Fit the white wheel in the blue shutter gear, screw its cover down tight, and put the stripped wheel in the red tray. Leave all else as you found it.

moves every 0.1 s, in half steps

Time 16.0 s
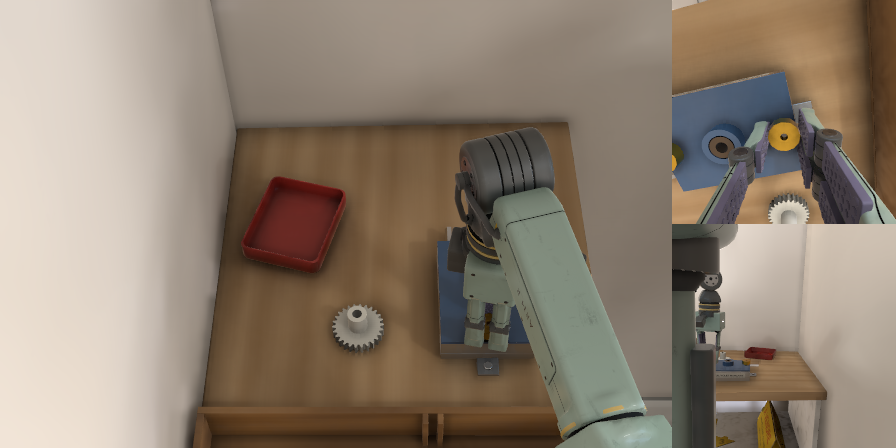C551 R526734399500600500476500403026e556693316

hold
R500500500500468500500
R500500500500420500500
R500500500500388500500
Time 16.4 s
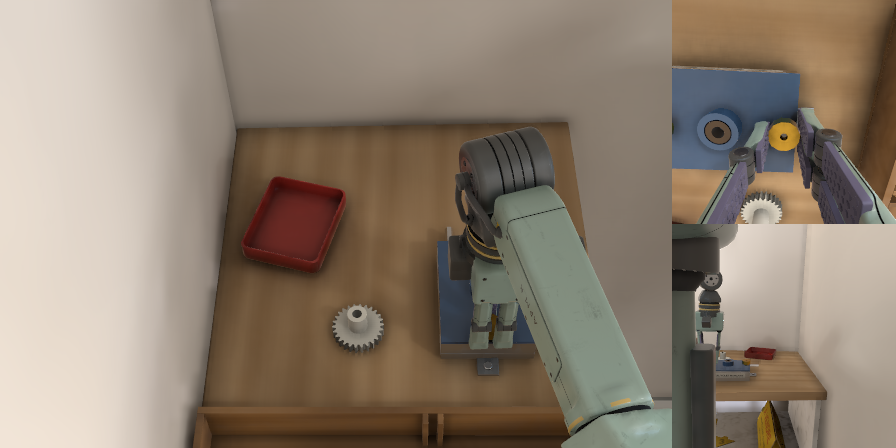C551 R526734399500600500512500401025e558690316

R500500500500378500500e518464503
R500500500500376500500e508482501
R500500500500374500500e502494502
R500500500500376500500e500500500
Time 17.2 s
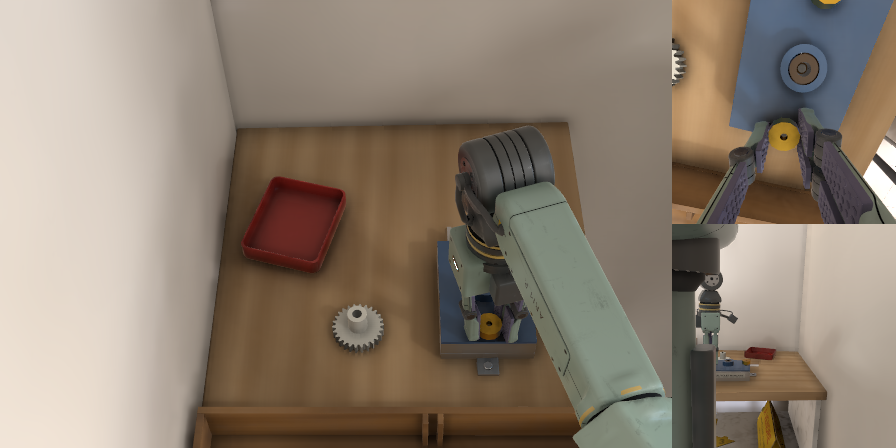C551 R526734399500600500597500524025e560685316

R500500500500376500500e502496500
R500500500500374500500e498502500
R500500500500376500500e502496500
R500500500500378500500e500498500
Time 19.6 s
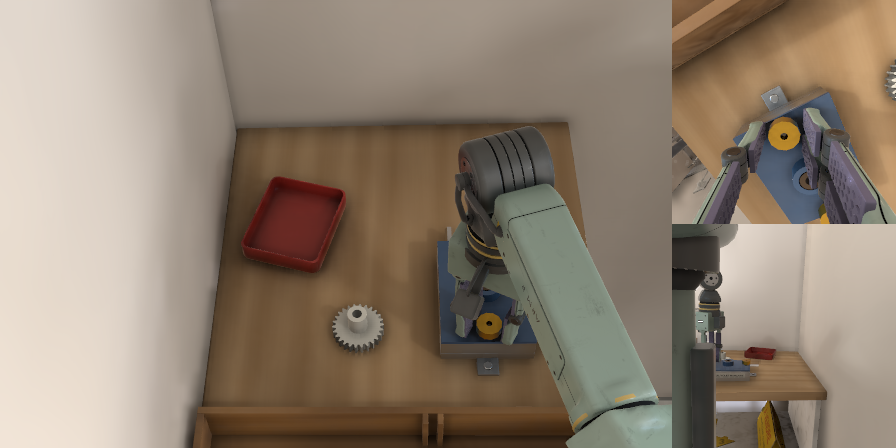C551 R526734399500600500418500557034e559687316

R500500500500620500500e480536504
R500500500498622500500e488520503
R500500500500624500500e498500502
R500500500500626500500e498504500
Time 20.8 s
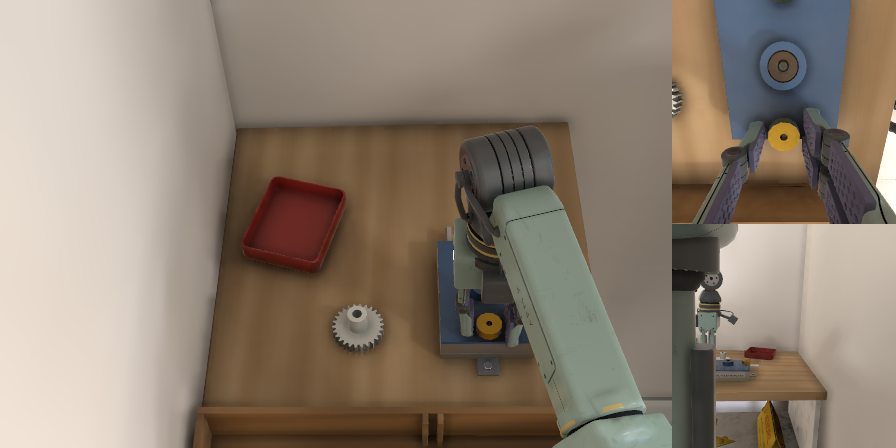C551 R526734399500600500600500496034e556692316

R500500500500626500500e500500500
R500500500500624500500e498506500
R500500500500622500500e500500500
R500500500500624498500e500500500
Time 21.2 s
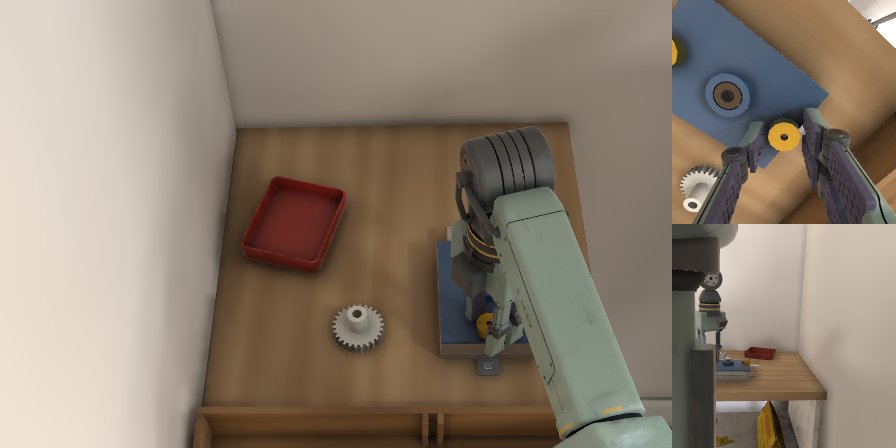C551 R526734399500600500549500413034e556693316

R500500500500624500500e498502502
R500500500500622500466e500500500
R500500500500590500500e502494500
R500500500500546500500
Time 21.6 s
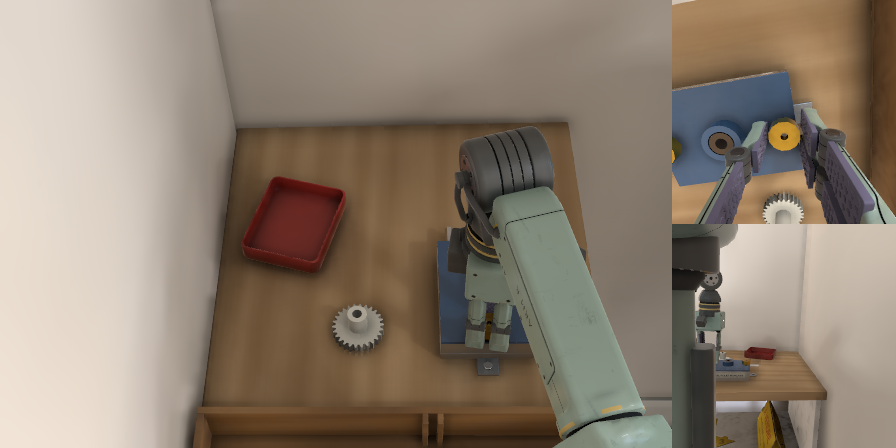C551 R526734399500600500481500402030e556693316

hold
hold
hold
hold
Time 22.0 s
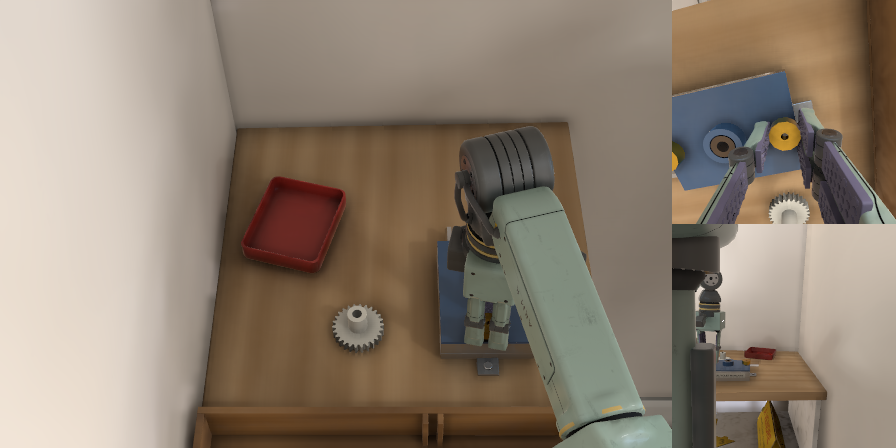C551 R526734399500600500476500403025e556693316

R500500500500468500500
R500500500500420500500
R500500500500386500500e528444502
R502500500500378500500e520462500
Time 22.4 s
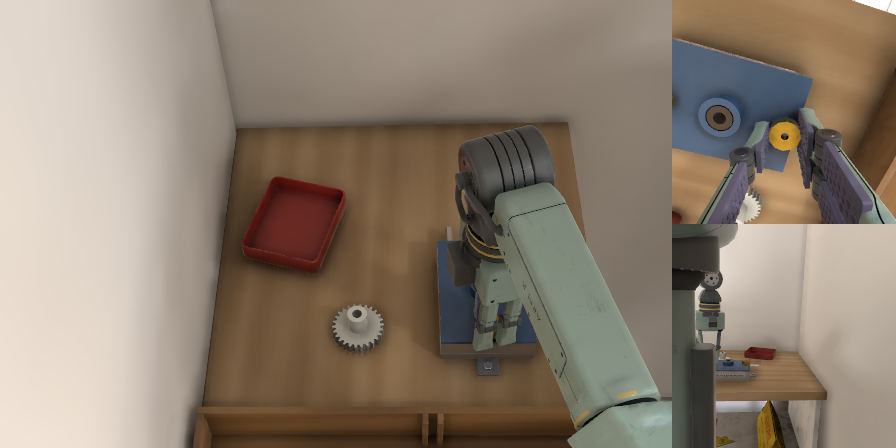C551 R526734399500600500524500403025e559687316

R502500500500376500500e514476501
R502500500500376500500e502494502
R502500500500376500500e498504500
R502500500500380500500e498504500
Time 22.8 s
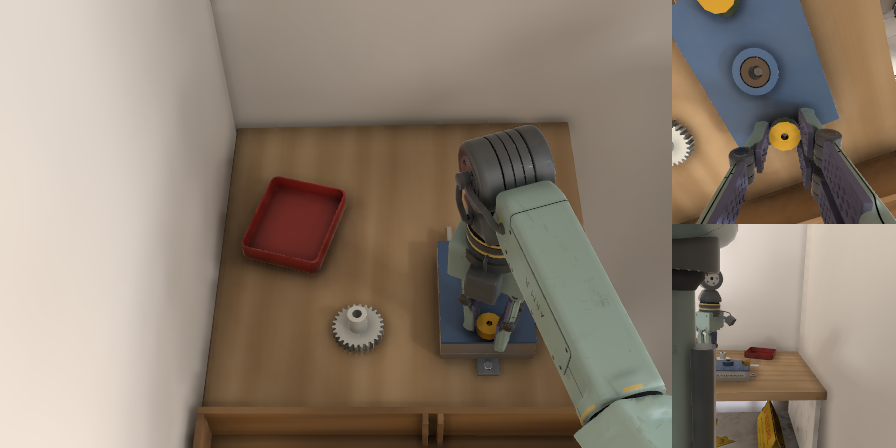C551 R526734399500600500595500468025e560684316

R502500500500376500500e498504500
R502500500500374500500e500500500
R502500500500378500500e502496500
R502500502500378500500e498502500
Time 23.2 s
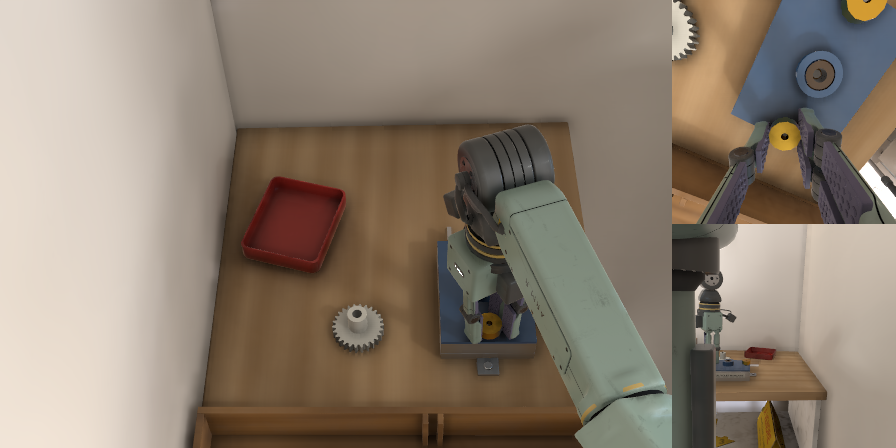C551 R526734399500600500584500555025e560684316

R502500502500378500500e496508498
R502500502500376500500e502498500
R502500502500378500500e502498500
R502500502500378500500e498502500
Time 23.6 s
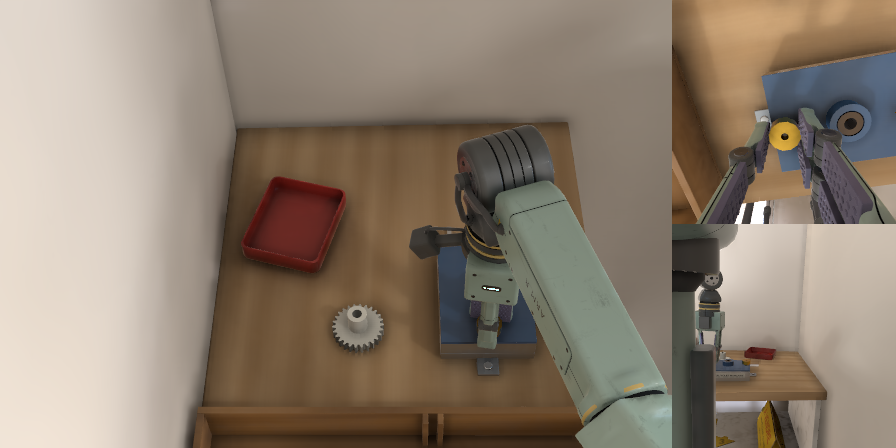C551 R526734399500600500509500600025e560684316

R500500502500378500500e498500500
R500500502500376500500e498502500
R500500502500378500500e500500500
R500500502500378500500e502496502
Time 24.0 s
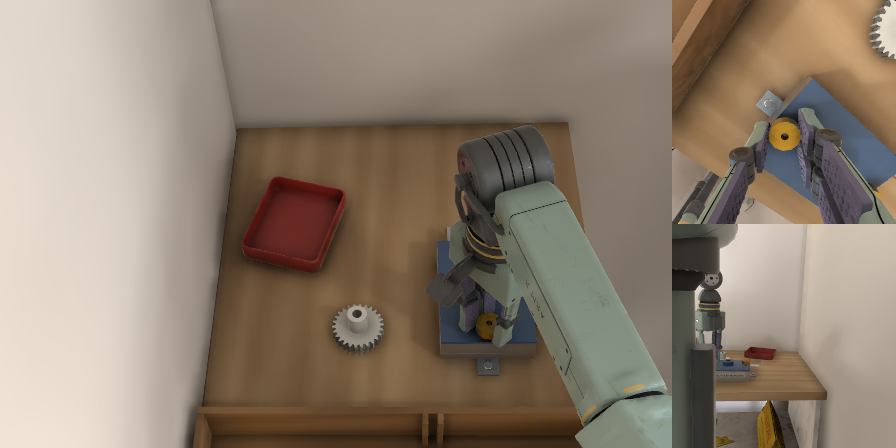C551 R526734399500600500436500577025e560684316

R500500502500376500500e500496502
R500500502500378500500e504490502
R500500500500408500500
R500500500500456500500
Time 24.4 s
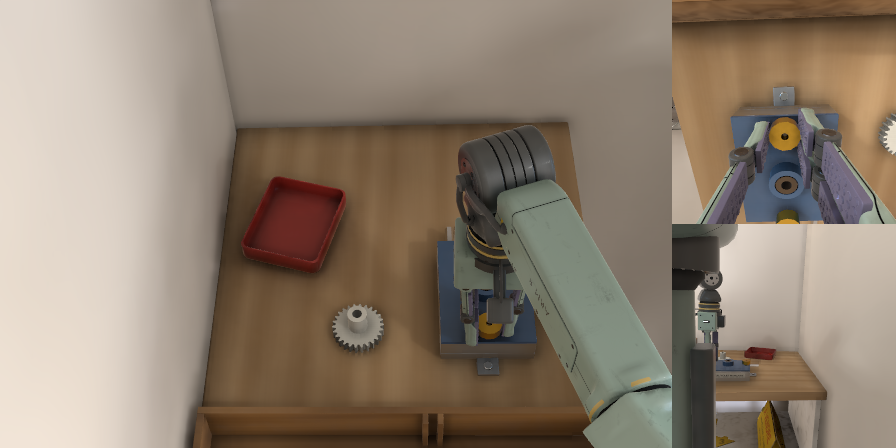C551 R527734399500600500400500506025e562681316

hold
R500500500500498500500
hold
R500500500498500500510
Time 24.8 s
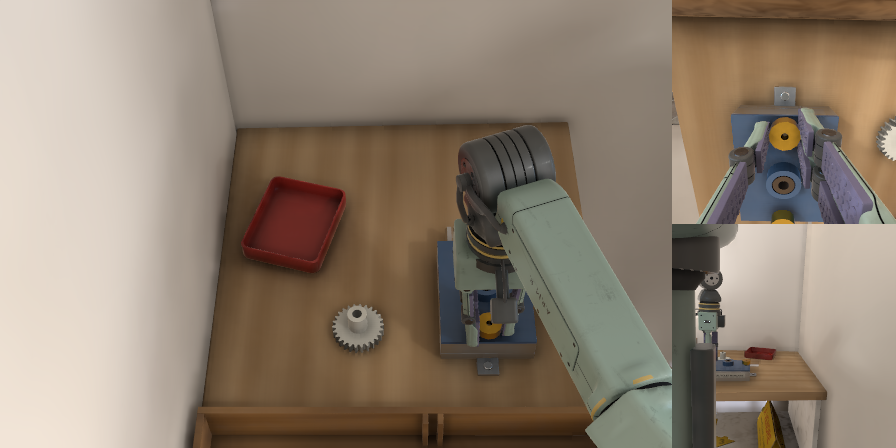C551 R527734399500600500400500501025e562681317

R500500500498500500509
R500500500500500500500
hold
hold
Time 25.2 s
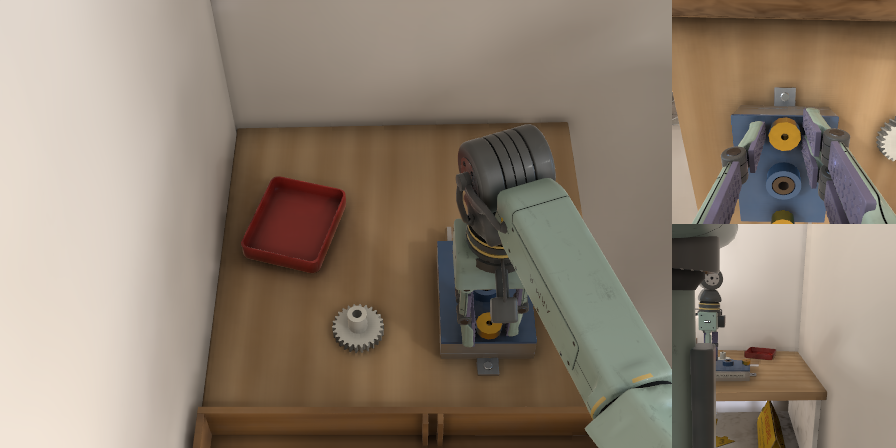C551 R527734399500600500400500501034e562680317

R500500500500532500500
R500500500500578500500e478542496
R500500500500610500500
R498500500500620500500
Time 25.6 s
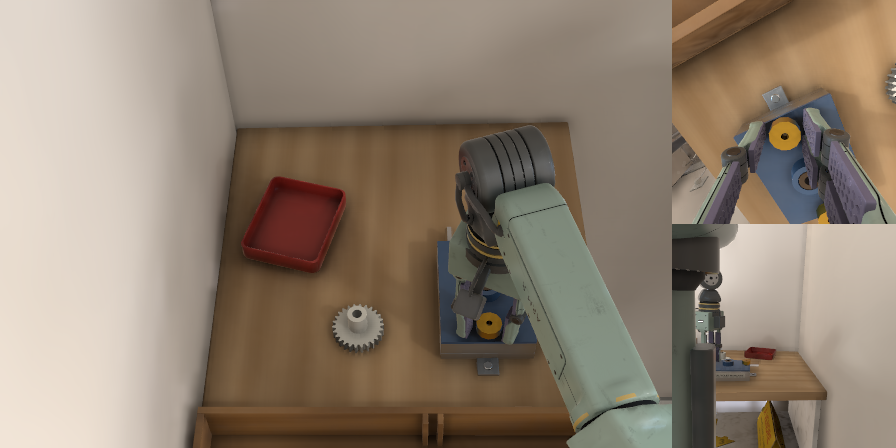C551 R527734399500600500411500546034e559687316

R500500500500622500500
R500500500500622500500e486524503
R500500500500622500500e498500502
R500500502500620500500e498500502
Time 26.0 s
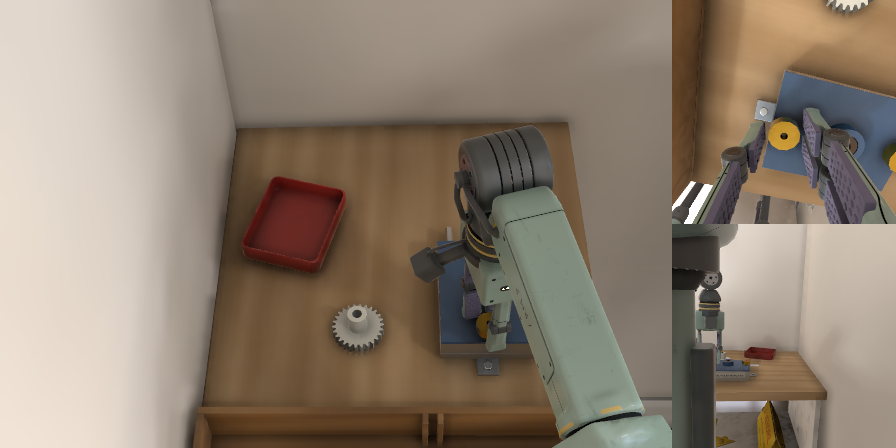C551 R526733399500600500479500598034e556693316

R500500500500622500500e502498500
R500500500500620500500e504492500
R500500500500620500500e502496500
R500500500500622500500e502496500
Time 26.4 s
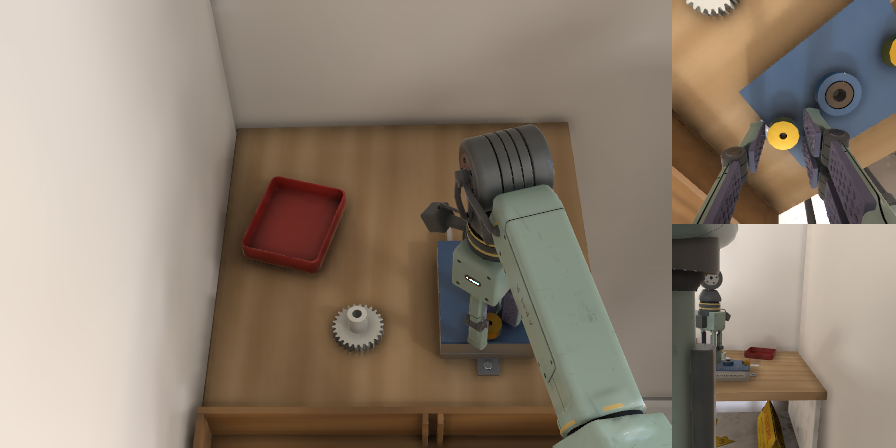C551 R527734399500600500570500572034e556692316

R500500500500620500500e498504500
R500500500500620500500e502498498
R500500500500622500500e500502498
R500500500500620500500e500500500
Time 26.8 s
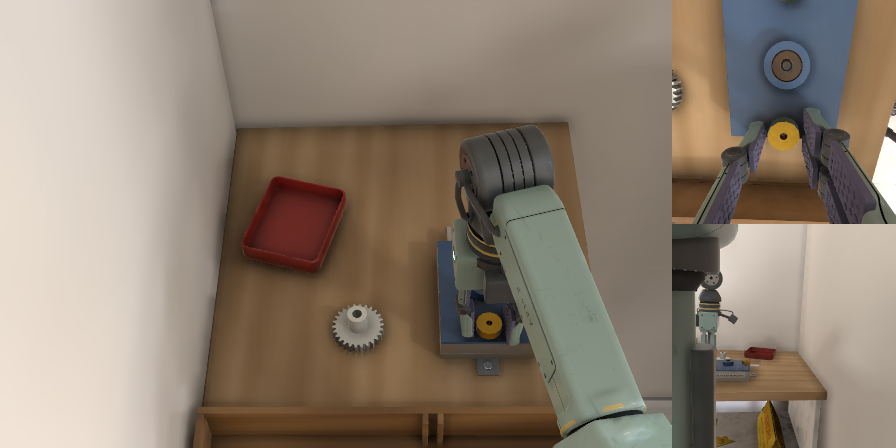C551 R526733399500600500600500502034e556692316

R500500500500618500500e500500500
R500500500500618500500e498504500
R500500500500622500500e502498500
R500500500500622498500e498504500
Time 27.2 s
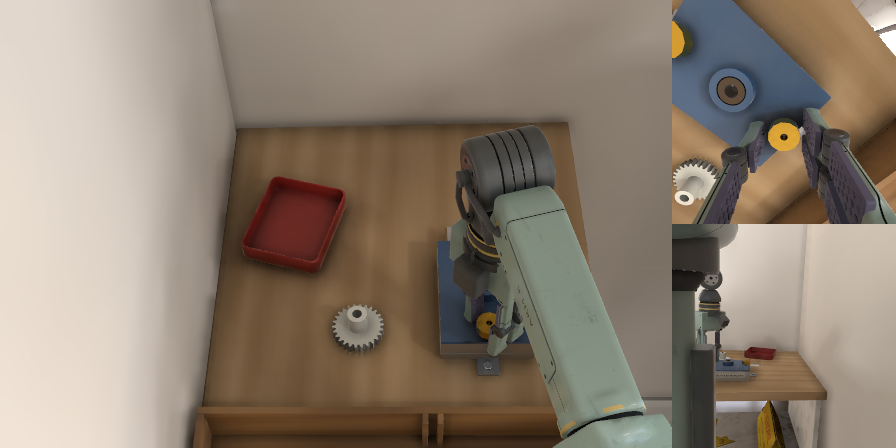C551 R526734399500600500557500418034e556693316

R500500500500618500500e500500500
R500500500500620500500e500498500
R500500500500622500500e500500500
R500500500500622500466e500498502
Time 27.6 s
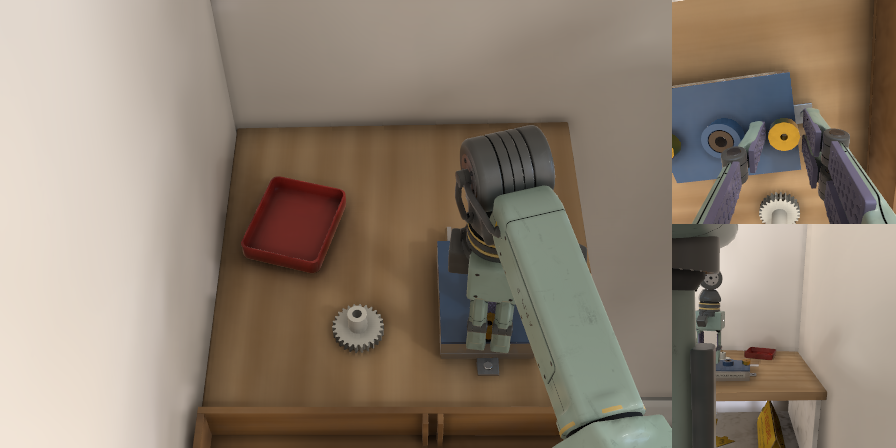C551 R526734399500600500474500403034e556693316

R500500500500594500500e502496500
R500500500500554500500
R500500500500520500500
hold
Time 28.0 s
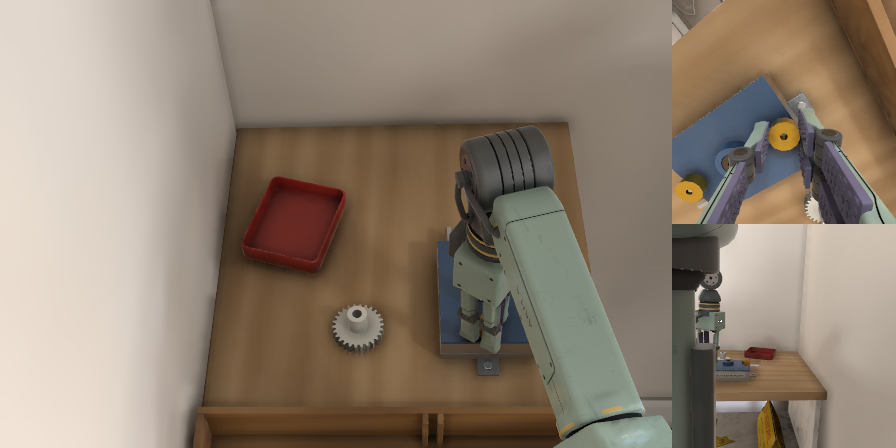C551 R526733399500600500442500418025e556693316

hold
R500500500500450500500
R500500500500402500500e524452500
R500500500500380500500
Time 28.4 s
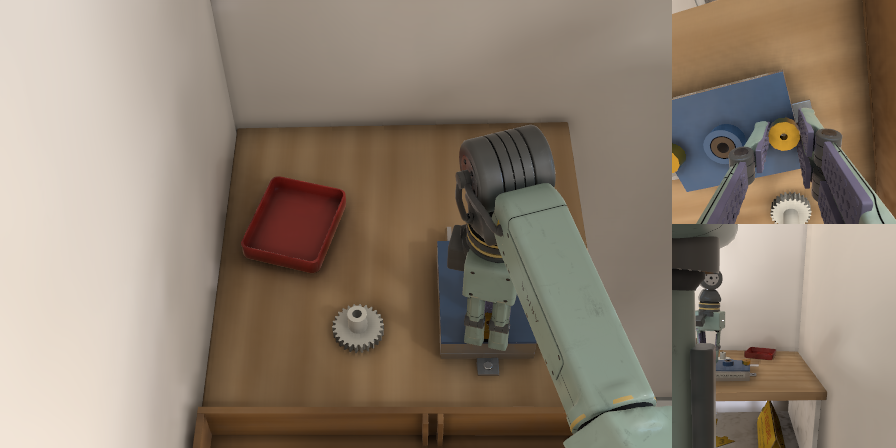C551 R526733399500600500484500401025e558689316

R500500500500380500500e514472501
R500498500500378500500e502494502
R500498500500378500500e500498502
R500498500500376500500e498504500
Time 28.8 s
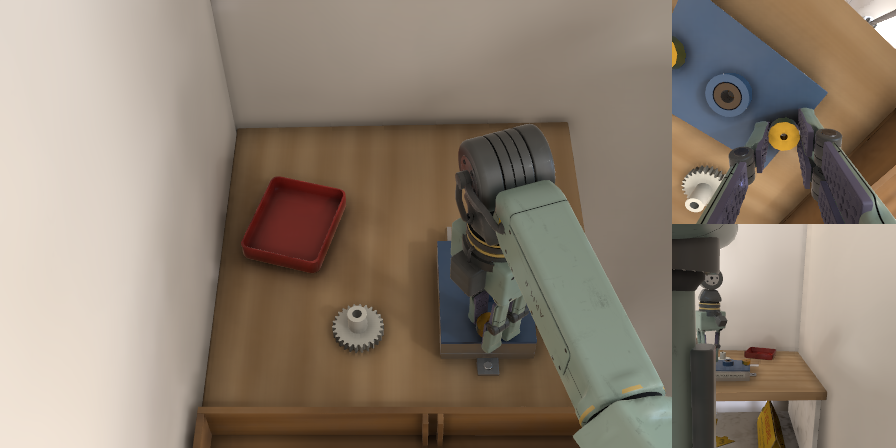C551 R526733399500600500567500425025e560685316

R500498500500378500500e502496500
R500498500500380500500e504492502
R500498500500378500500e498502500
R500498500500378500500e502498500
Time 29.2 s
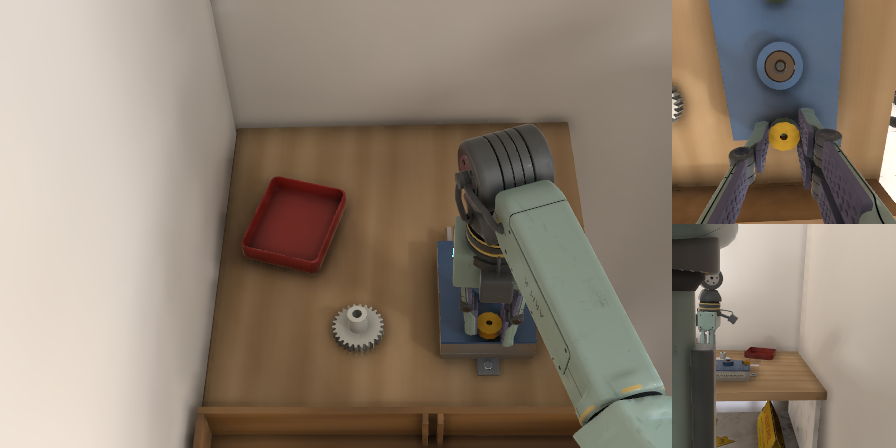C551 R526733399500600500600500492025e560685316

R500498500500376500500e502496500
R500498500500378500500e498504500
R500496500500378500500e498502500
R502496500500380500500e500500500
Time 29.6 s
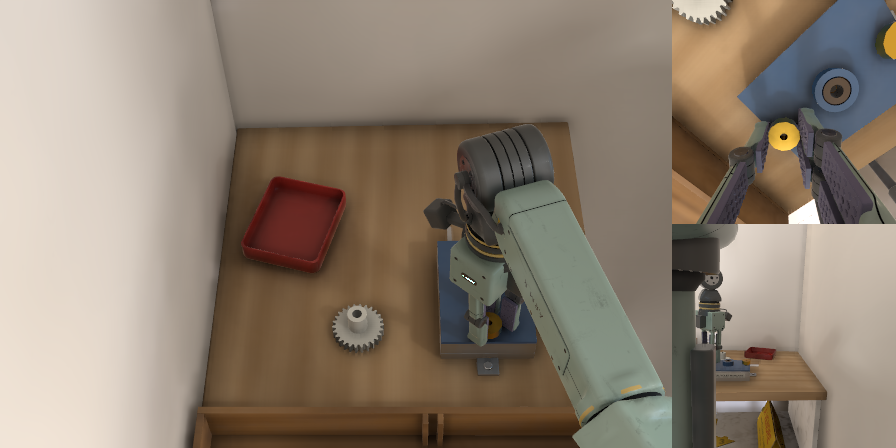C551 R526733399500600500560500580025e560685316

R502496500500380500500e500498500
R502496500500380500500e502494502
R502496500500376500500e500498502
R502496500500378500500e496506500
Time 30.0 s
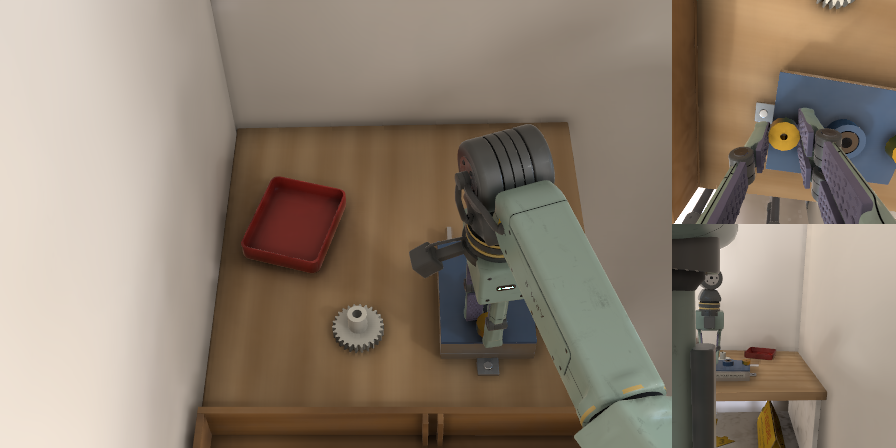C551 R526733399500600500487500599025e560684316

R502496500500380500500e502494502
R502496500500380500500e500496504
R502496500500380500500e502492504
R502494500500378500500e504492502
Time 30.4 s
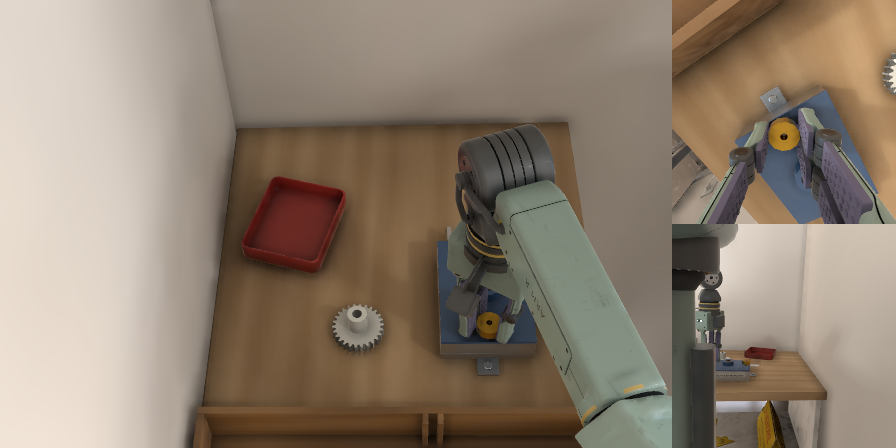C551 R526733399500600500410500543025e560684316

R502494502500386500500
R500496500500426500500e511476507
hold
R500500500500496500500
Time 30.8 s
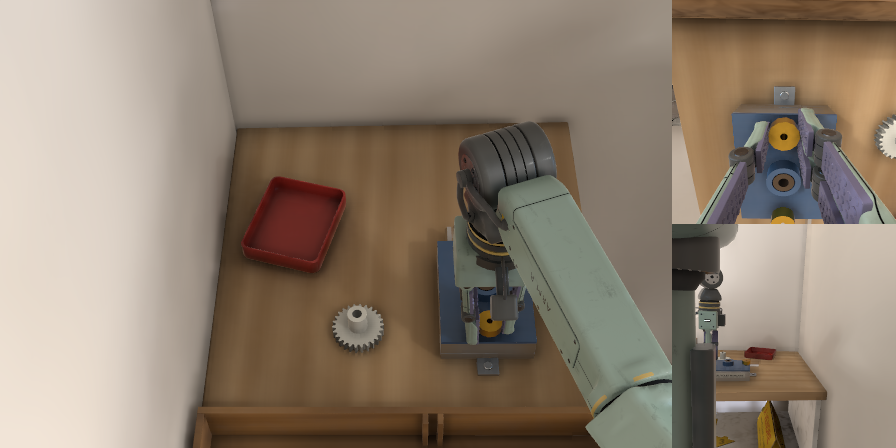C551 R526733399500600500400500501025e562680317

hold
R500496500500500500500
R500482500
R498466502500506500500
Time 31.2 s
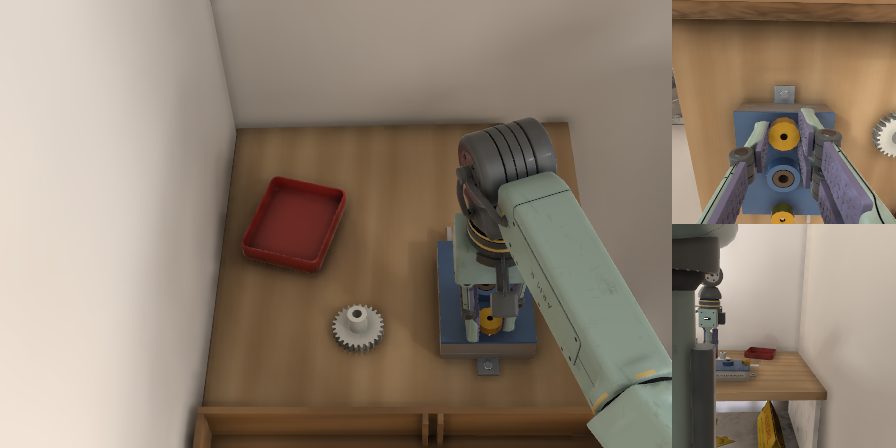C551 R526730399500600500400500501025e562680317

R489462511500538500500
R478470522500572500500
R465482533500592500500e445536537
R457490542500600500500e438542547
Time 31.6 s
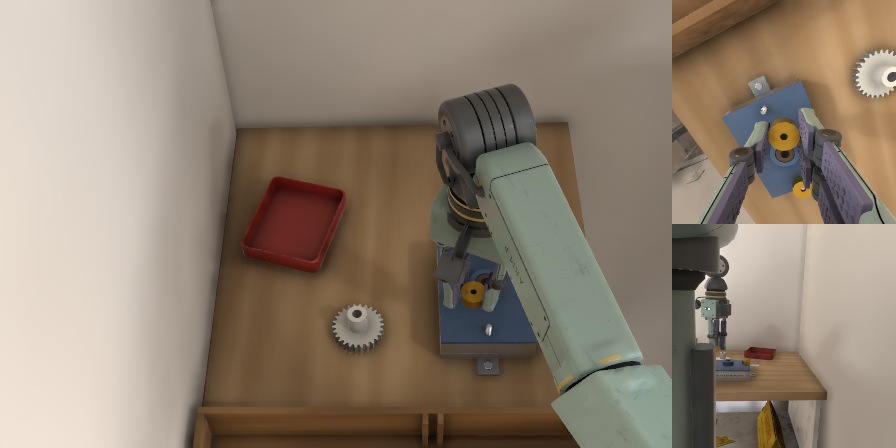C551 R521724405500600500414500551025e556683322

R454496548500600500500e440538555
R450498550500604502500e445534561
R452502550500602502500e454524558
R454506548500602502500e468504555
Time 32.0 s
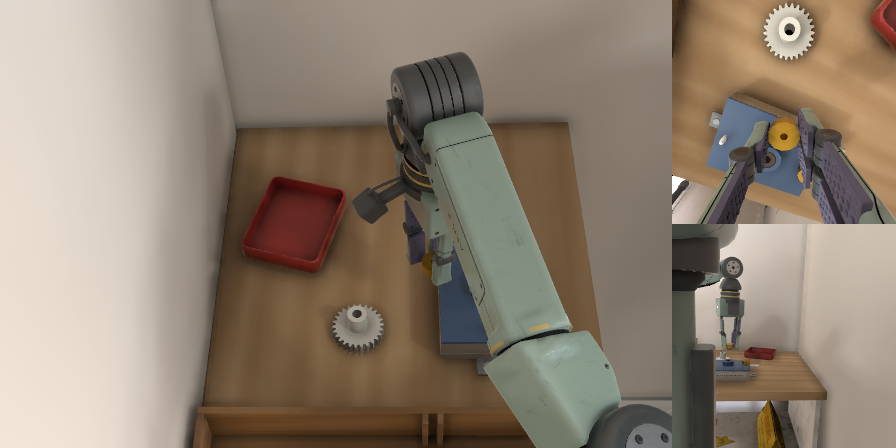C551 R511724415501600500471500596025e544690334

R457512542500602502500e476504546
R461520537500604502500e481504538
R468530531502602500500e484508529
R476536524502600502500
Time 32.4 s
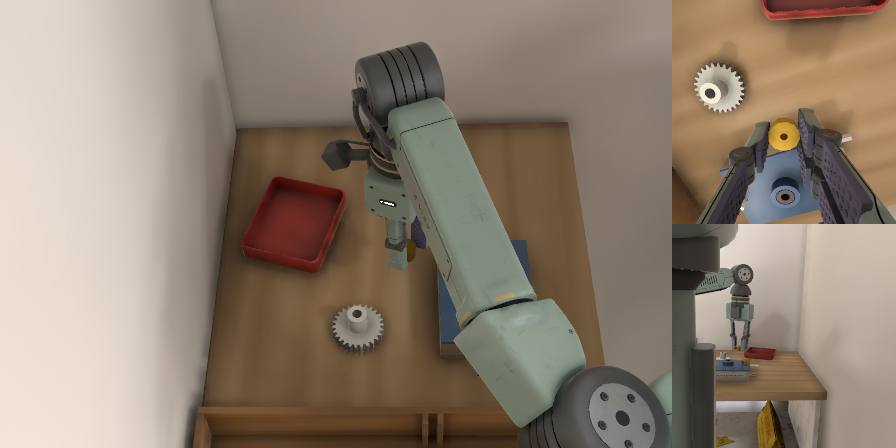C551 R503729422501600500544500590025e540691343

R483546515500602502500e489524509
R489552511500598500500e494516502
R494548506500582500500
R498540502502562500500
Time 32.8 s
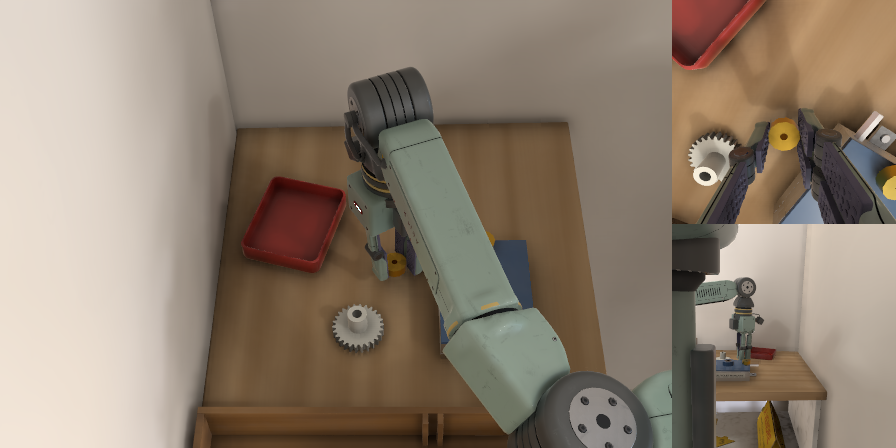C551 R501740425500600500589500545025e538696344

R500528498500532500500
R500520498500512500515
R500510500
hold
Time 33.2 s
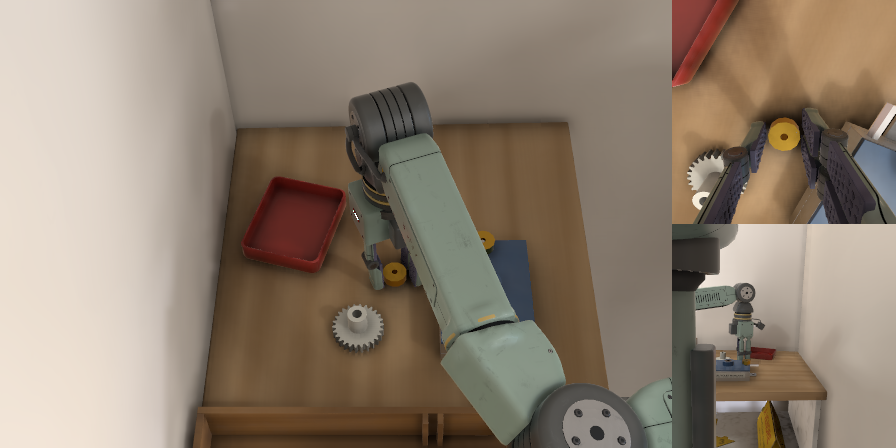C551 R501743424500600500593500536036e537699343

hold
hold
hold
R500484500
R500468500500506500500
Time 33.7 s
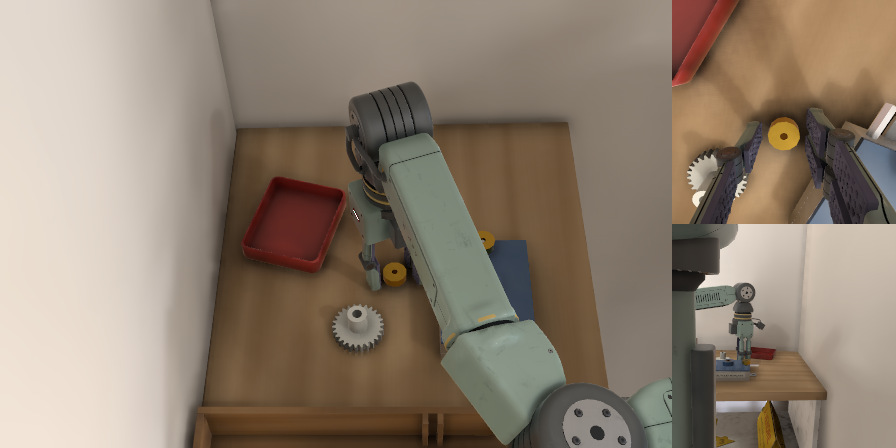C551 R501742424500600500593500536040e537698343

R500458502500536500500
R502456500500570500500e507468507
R504458502500590500500e508468505
R506458500500596500500
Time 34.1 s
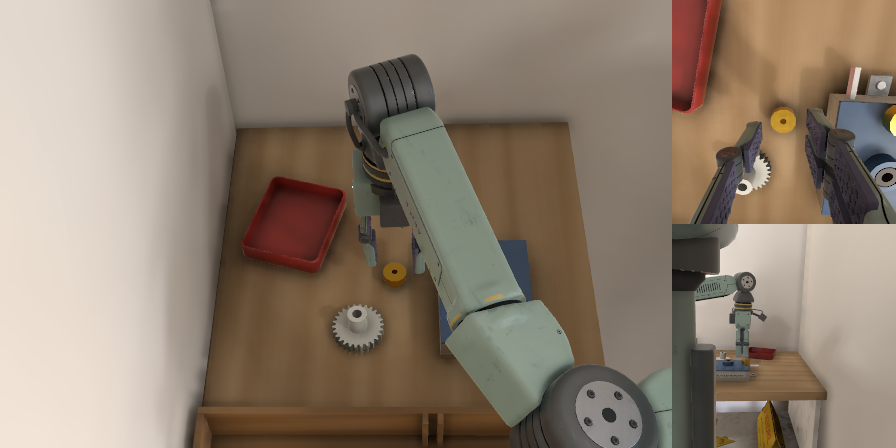C551 R501734424500600500600500502040e539693345

R512464501500596500500
R516470503500598500500e506480502
R522474504500600500500e506482500
R526478504500600500500e500496502
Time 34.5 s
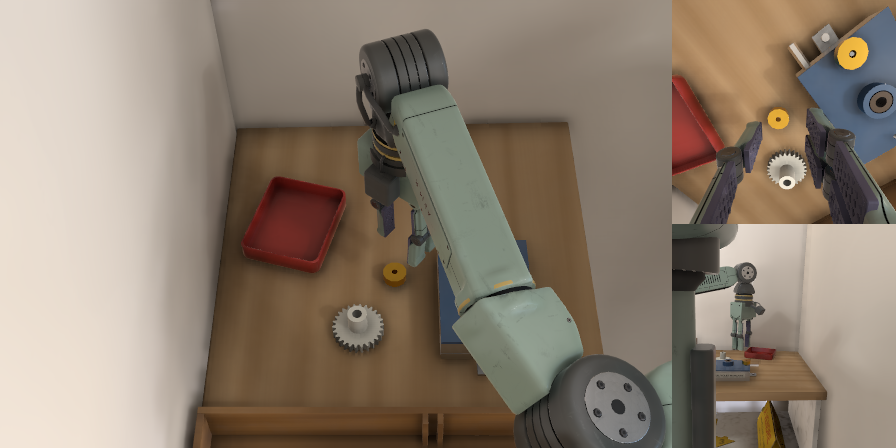C551 R505726425500600500571500429040e539690345

R530484504500600500500e504494498
R535488505500598500500e506486498
R543492507500600500500e502498496
R547496508500600498500e502498496
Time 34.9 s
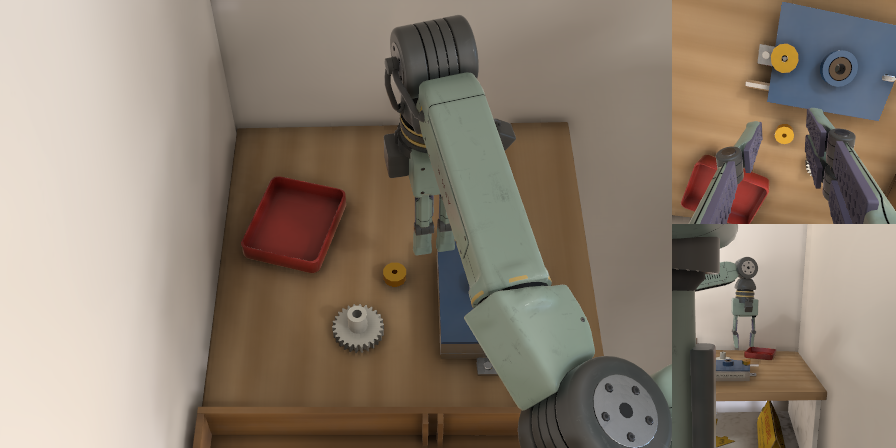C551 R513723426500600500506500400040e540689344

R545502506498598498500e504496496
R545500506500598500500e498508498
R545502508500600500500e502498498
R541506507500596500500e502498496
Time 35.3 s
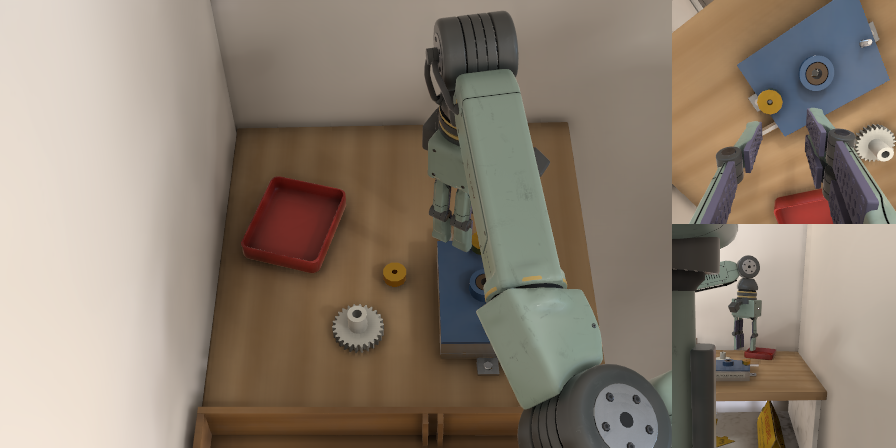C551 R522724428500600500439500421040e540690343

R533508505500582498500e496510500
R520510502500562498500
R508508501500534500500
hold
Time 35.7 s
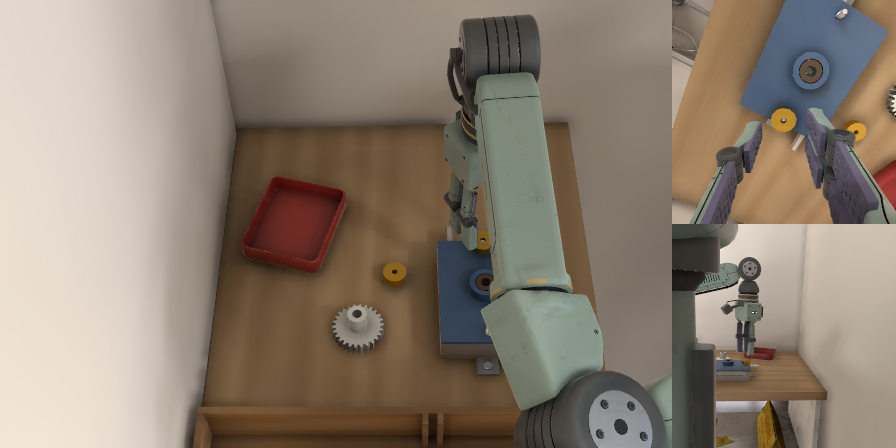C551 R527725428500600500410500457040e539692343

hold
R500500500
R500504500500500498496
R500516500
